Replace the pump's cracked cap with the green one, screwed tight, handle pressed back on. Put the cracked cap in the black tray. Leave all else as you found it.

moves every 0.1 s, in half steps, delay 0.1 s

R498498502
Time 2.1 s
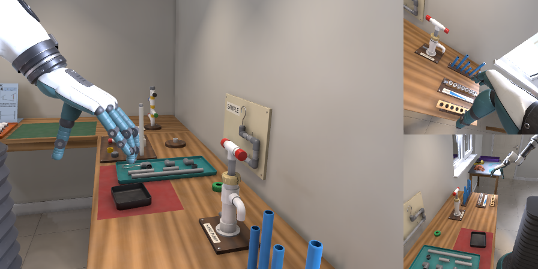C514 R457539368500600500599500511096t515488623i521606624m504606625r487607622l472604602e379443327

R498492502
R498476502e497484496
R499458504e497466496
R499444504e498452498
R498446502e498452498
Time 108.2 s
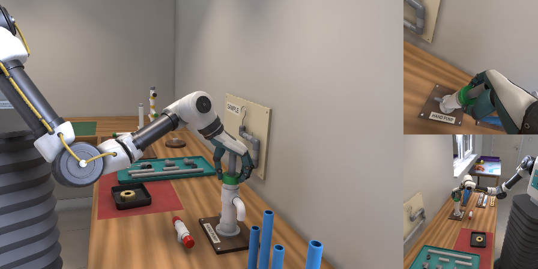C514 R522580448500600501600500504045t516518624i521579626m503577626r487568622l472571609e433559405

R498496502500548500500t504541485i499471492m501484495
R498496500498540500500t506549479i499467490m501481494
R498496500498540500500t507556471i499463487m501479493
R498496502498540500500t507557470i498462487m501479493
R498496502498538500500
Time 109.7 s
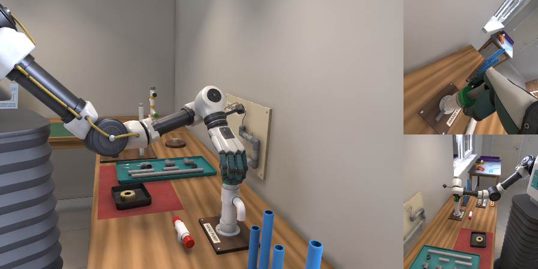C514 R523580448501600500548500412045t511517624i522577625m504576625r487568622l472571609e439550435

R494494499500532500500t514559469i498464487m501479493
R494494499500522500500t515560467i496461486m500476492r500499500l500499500
R495494497500516500500t517558469r500497500l500497500
R498494498500514500500t517555473i491464487m500477493
R498494498500514502500t518550478i491467489m500480494
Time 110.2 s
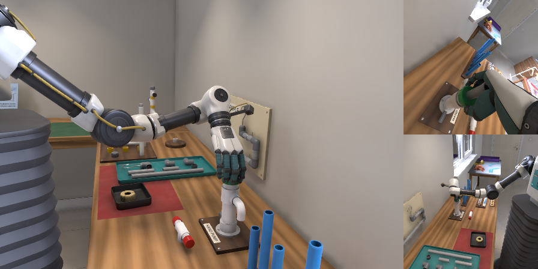C514 R523580448501600500528500404042t509518624i529574626m505576625r487567622l472569609e442546439

R496496499500516502500t519544483i491471491m500483495
R496496501500500500500t521536488i492475493m500485496
Rt521529493i494480495m500487497
Ri496480496
Ri498480496m499488497
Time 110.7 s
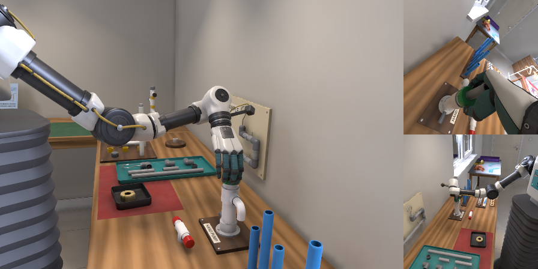C514 R522580448501600499527499404044t510517624i521576626m505575626r487566622l472568609e442545440

hold
R498498502500500500500t518532491i499479495
Rt519541486i499474493m500486496
hold
hold
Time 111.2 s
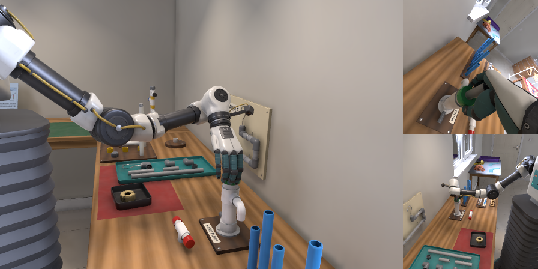C514 R522580448500600499528499404043t513517624i520577626m503574626r487566622l472568609e442545440

hold
R503496504502506500500t510523495i499485497m501493498
Rt501502500i500499500m500499500
R505494505t500498500i500502500m500502500r500502500l500502500
R503492504502500498500t501496500i500504500m500504500r500505500l500505500
R501488504500486498500t502492500i500508500m500508500r500514500l500514500
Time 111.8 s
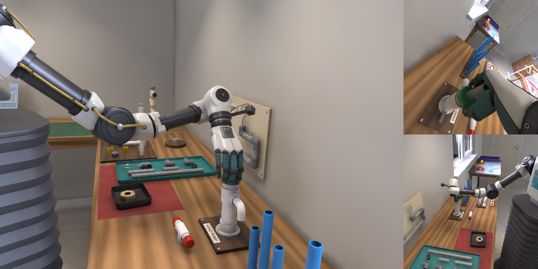C514 R523580448500600499526499404048t512515624i521579626m503577626r487567622l472569609e443544440

R496486501500470500500t502490500i500510499m501511499r500518500l500518500
R496478501500452500500t502495500i500504499m501507499
R496472499500440500500m501502500
R496460499500432500500t501502500i500498500
R496448501500432500500m500499500
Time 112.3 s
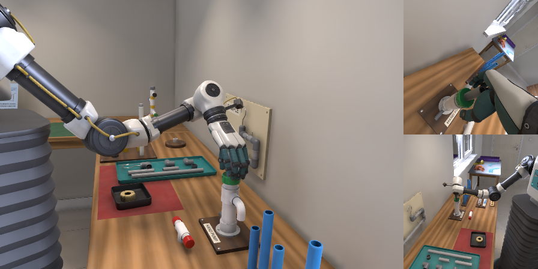C514 R523576448501600500560499420065t514507624i521587625m504586625r487585622l472588609e439550435

R498430500500442500500
R494420501500452500500
R475426494500448500500
R453442487500440500500
R432466480500434500500
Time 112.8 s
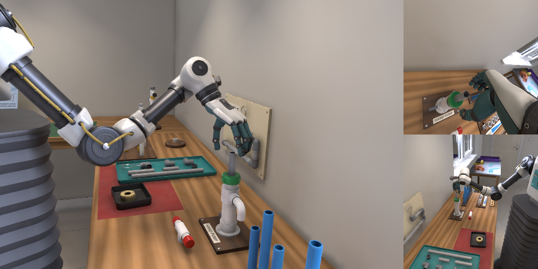C514 R520559448501600500592499461063t515508624i521586625m504585625r487586622l472588609e438554425

R422484478500430500500
R417506476500430502500
R420522478500434502500
R431544482500446502500
R444560488500458502500
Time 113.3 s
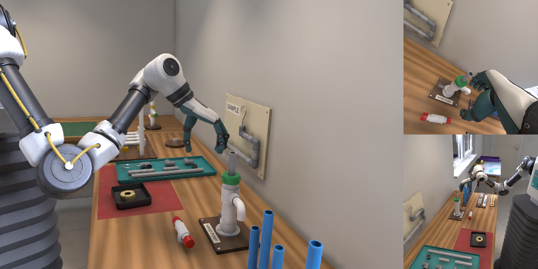C514 R501559441501600499598499521063t515508624i521586625m504585625r487586622l472588609e432557391

R459572494502470502500
R471572498502478502500
R482568499502486502500
R486566500500490502500
R490562500500492500500
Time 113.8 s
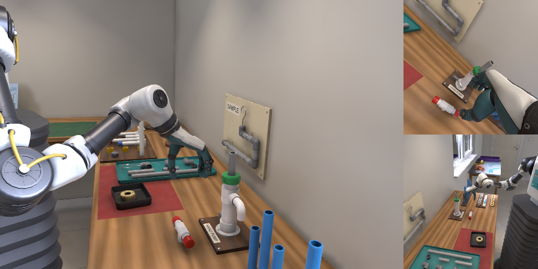C514 R492577440500600500591500542063t515508624i521586625m504585625r487586622l472588609e423552369

R492558501500494500500
R494554501500496500500
R496552501
R496552501500498500500
R496548501
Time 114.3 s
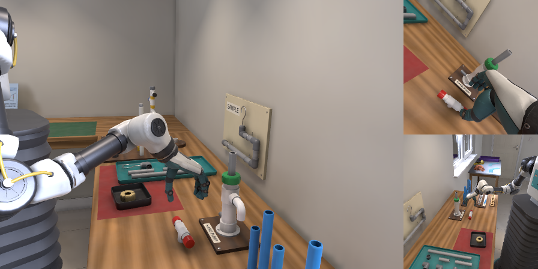C514 R490593439500600500589500546063t515508624i521586625m504585625r487586622l472588609e413558371

R496546503500498500500
R498544502
R498542502
R498540502
R498536502
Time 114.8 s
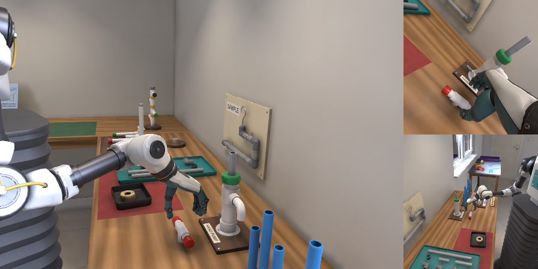C514 R490605439500600501588500547063t515508624i521586625m504585625r487586622l472588609e408562376

R500530502
R500516502
hold
R498498502
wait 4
R503498504
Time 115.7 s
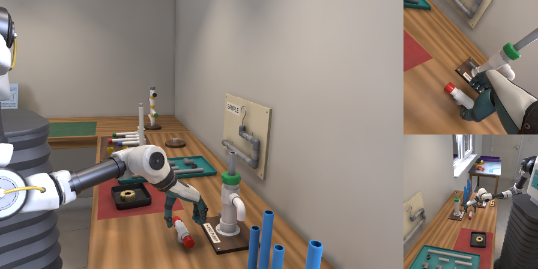C514 R490611439500600501588500547063t515508624i521586625m504585625r487586622l472588609e405564378

hold
R503498504
R500498502
hold
Rt500501500i500498500m500499500r500499500l500499500
R498506500500494498500t500505500i500495500m500495500r500495500l500495500
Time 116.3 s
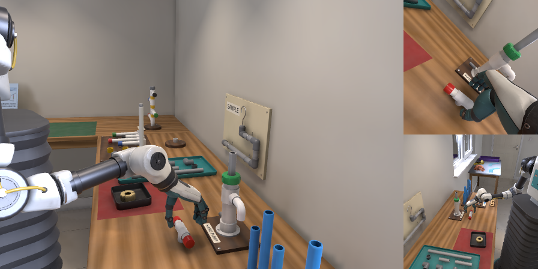C514 R491611439500600501588500547062t515508624i521586625m504585625r487586622l472588609e405564379

R496520499498488498500i500495500
R493532497498488500500t500505500i500495500m500495500r500495500l500496500
R496532499500492500500t500504500i500495500m500495500r500495500l500496500
R498524500t500504500i500495500m500495500r500495500l500496500
Rt500504500i500495500m500495500r500494500l500496500
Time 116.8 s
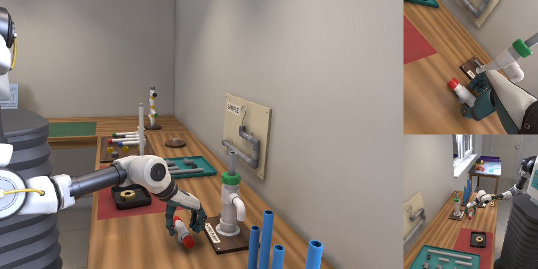C514 R490617439500600500584500554048t515515624i521578625m504578625r487578622l472580609e405565379

R500500502t500504500i500495500m500495500r500494500l500496500
Rt500504500i500495500m500495500r500494500l500496500
Rt500504500i500495500m500495500r500494500l500496500
Rt500504500i500495500m500495500r500494500l500495500
Rt500504500i500495500m500495500r500494500l500495500
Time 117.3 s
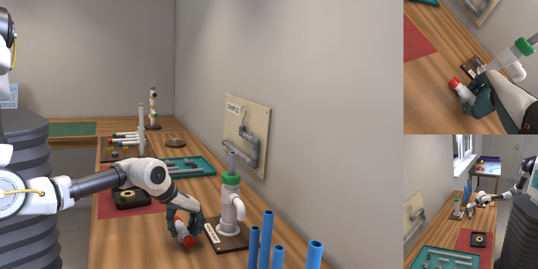C514 R490618439500600500584500554034t515521624i521570625m504570625r487568622l472574609e404565379

Rt500504500i500495500m500495500r500494500l500495500
Rt500505500i500495500m500495500r500494500l500495500
Rt500505500i500495500m500495500r500494499l501495500
Rt499500500i501500500m500495500r500494499l501494500
Rm500495500r500499500l500494500
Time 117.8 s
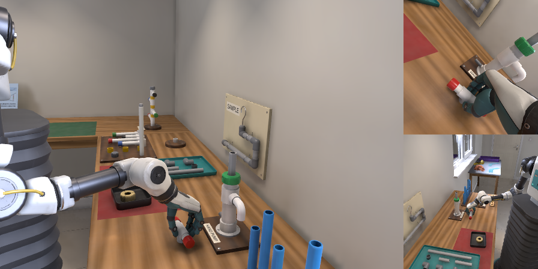C514 R490618439500600500584500554023t515525625i521564626m504562626r487559622l472565609e404565379

Rt501516496i500492498m500497499r500499499l500494500
Rt504540485i499479493m501493496r501496498
Rt508554468i498470486m501486492r501493497
Rt508555464i498468483m501484491r501492497
Rt507555465i498466483m501482491l500498500
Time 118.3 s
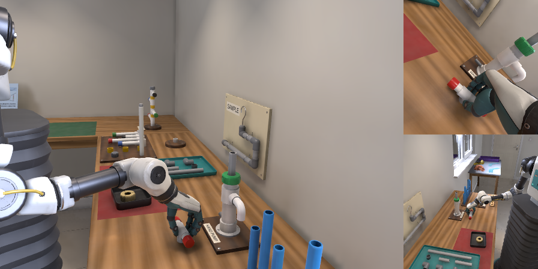C514 R490618439500600500584500554019t517528624i522564626m504561625r487559621l473559609e404565379

Ri498465482r501492497
Rr501492497
R498486502
R498468502
R500448502
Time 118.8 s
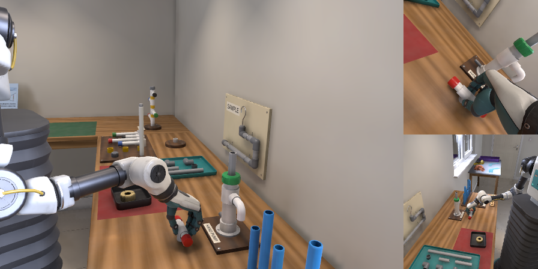C514 R490617439500600500584500554019t519529624i521564626m507561625r488557621l473557609e404565379

R500434502
R500426502
R501422504
R503420504t503554465
R505418505
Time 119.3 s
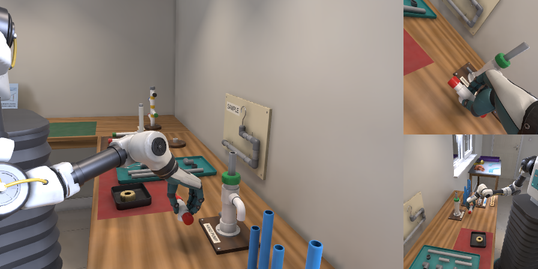C514 R490600439501600500584499554019t519529624i521564626m507561625r488557621l473557609e410560372

R509418505
R511418506
R517412507500502500500
R522410509
R528410512500502500500
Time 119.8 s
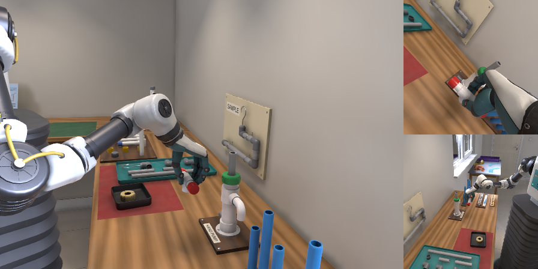C514 R494578440501600500585499553019t519529624i521564626m507561625r488557621l473557609e423549365

R535410515500502500500
R545412517500504500500
R558416522500506500500
R570424524500506500500
R575434525500506500500t502554465i498465482m498482491
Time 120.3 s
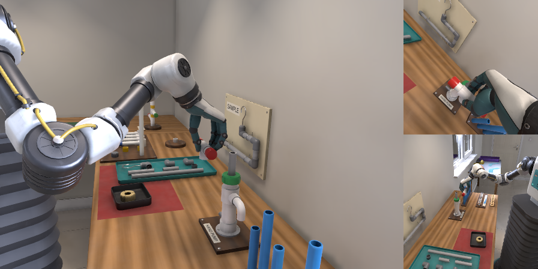C514 R506556443501600500587499550019t519529624i521564626m507561625r488557621l473557609e439542371

R572448523500506498500
R566462522500506498500
R549486517
R528510510500502498500
R509526503
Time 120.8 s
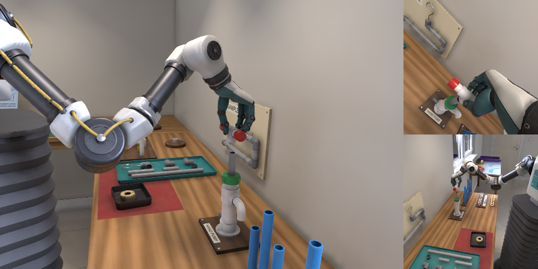C514 R523548448500600500589500546019t516528624i521563626m502561625r487558621l473557609e448545396

R500526500
R496518499
hold
hold
hold
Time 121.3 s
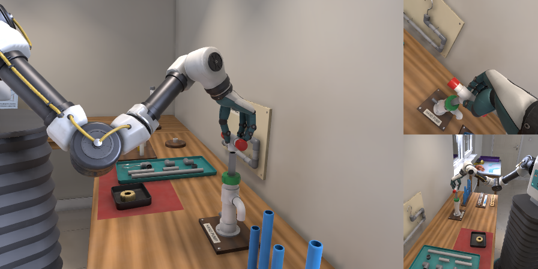C514 R523553448501600500589499546019t516528624i521563626m502561625r487558621l473557609e446547396

hold
hold
hold
R496494501t503554465
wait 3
R498500500500500502500t506556464r501490496
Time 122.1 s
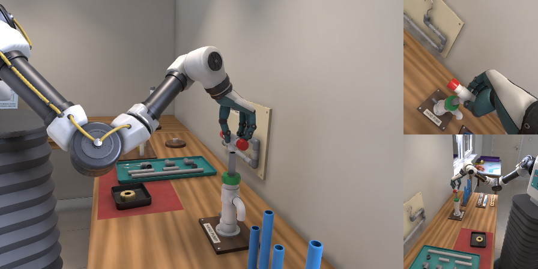C514 R523553448501600500589499546019t514528624i522562626m502561625r487560622l473557609e446547396

R498506498502500502500
R498510498502500502500
R498512498
R498516500
R498520500
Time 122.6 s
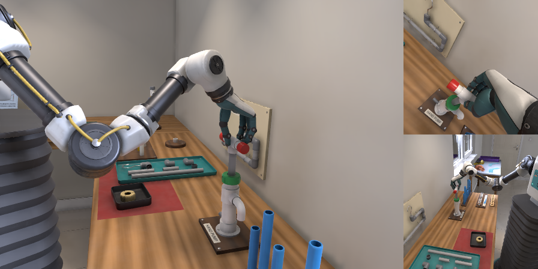C514 R523555448500600502589499546019t513528624i522562625m502561625r487560622l473557609e446547395

R496532501t508557463m503481490r502489496
R496542503
R496550503t513559461i498469484m503483492r501491496
R496546503
R496550501
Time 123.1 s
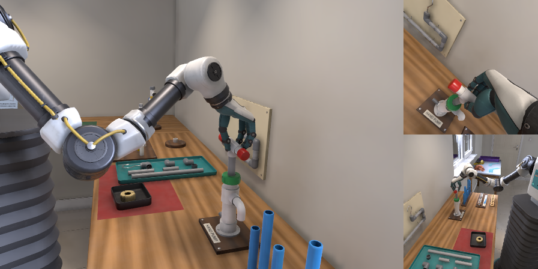C514 R523558448502600502589497546018t511526624i521559624m501560624r487559621l473557609e444549395

R496550501r501493497
R500534500t510556462i499467482
R498530498
hold
hold
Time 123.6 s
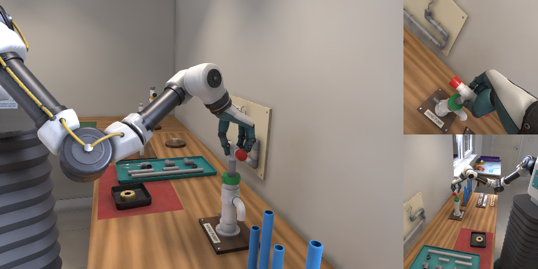C514 R523562448501600502589498546016t516529623i521562625m501559624r487559621l473557609e443550394

R498512500
R498494500
R500470502
R498446502
R496440501
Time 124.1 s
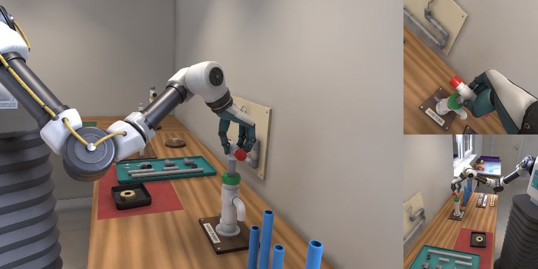C514 R523560448499600502589500546016t517529623i521562625m501559625r487559621l473557609e444549395

R496450501
R496470501
hold
hold
hold
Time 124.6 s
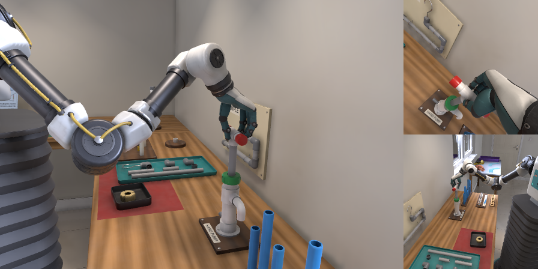C514 R523551448499600502589500546016t517529623i520562625m501559625r487558620l473557609e448545396

hold
R496514501
R496534501
R498544500
R498542500t507555463m504483491r501495498
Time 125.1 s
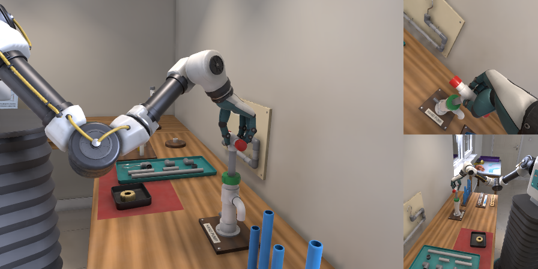C514 R523556448499600502589500546016t517529623i520562625m501559625r487558620l473557609e446547395

R498534500
R496524501
R496512501
hold
hold
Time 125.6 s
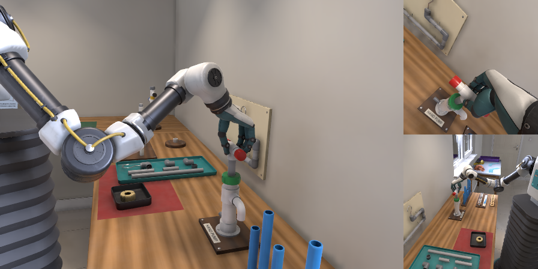C514 R523561448501600502589499546017t517529623i521562625m504559625r487559621l473557609e443549394

R500498502500500500500
R500498502
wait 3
R498496502
hold
hold
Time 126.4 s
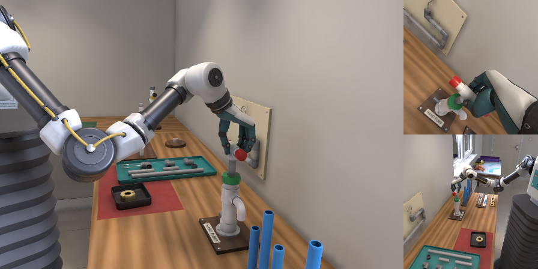C514 R523561448500600502589499546017t517529623i521562625m504559625r487559621l473557609e443549394

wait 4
Rt506555463i498467483m501482490
Rt505552469i498471486m501485491r501495499
R496502501500500500500t501524492i499487496m501493497r500498500
R496510499t500499500i499500500m501501500r500501500l500501500
R496512499t500497500i499502500m500503500r500503499l500503500
R496512501498498502500t500496500i500504500m500505500r500505499l500505500
Rt499489500i500513499m500515500r500513500l500517500
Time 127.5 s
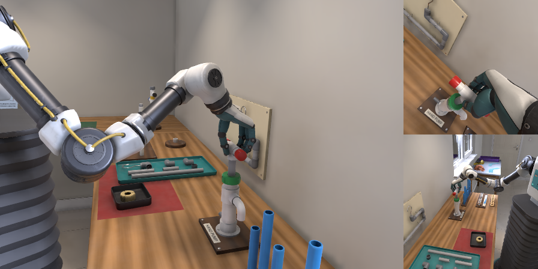C514 R523562448501600502589499546022t517526624i521564626m504561625r487560621l473558609e443550394

R498500502500500500500t498480500i500522499m500523500r500517501l499523500
Rt498487501i500515500m500517500r500516501l500517500
R496492501t499495500i500506500m500507500r500511501l501510499
R496480499i500499500l500505499
R498464500r500502500
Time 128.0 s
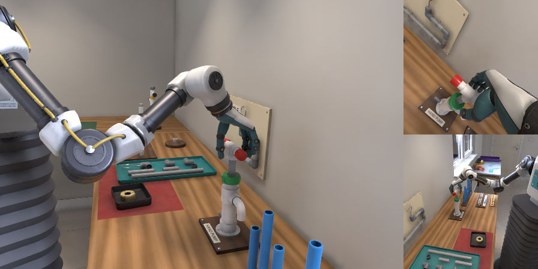C514 R523563448500600502589499546060t515509624i521584625m504583625r487581622l473582610e443550394

R498446500l500502500
R496434501
R488430498
R477430495498500500500
R475440494
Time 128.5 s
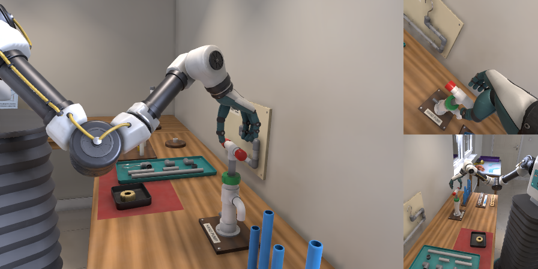C514 R522550448500600502589499546058t515510624i521583625m504583626r487583622l473586609e447545394

R477456495498500500500
R486476498
hold
hold
hold
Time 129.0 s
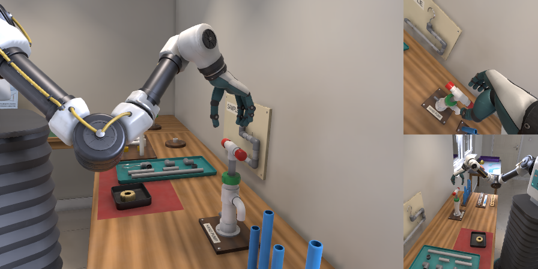C514 R518541447500600500589500546058t515510624i521583625m504583626r487583622l473586609e450542393

hold
hold
hold
R496498503
hold
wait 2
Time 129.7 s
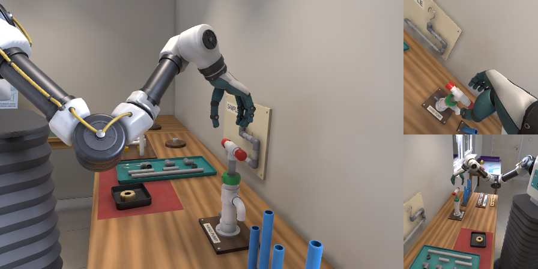C514 R518542447500600500589500546058t515510624i521583625m504583626r487583622l473586609e450542393

hold
hold
hold
hold
hold
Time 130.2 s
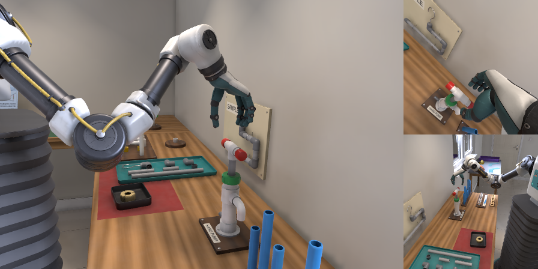C514 R518542447500600500589500546058t515510624i521583625m504583626r487583622l473586609e450542393

hold
hold
hold
hold
hold
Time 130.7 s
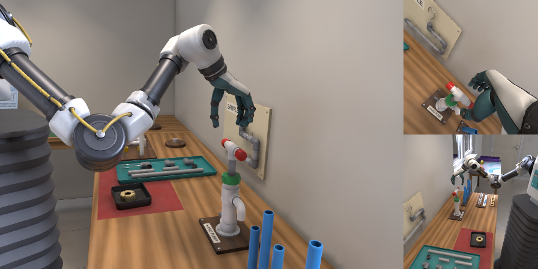C514 R518542447500600500589500546058t515510624i521583625m504583626r487583622l473586609e450542393

done
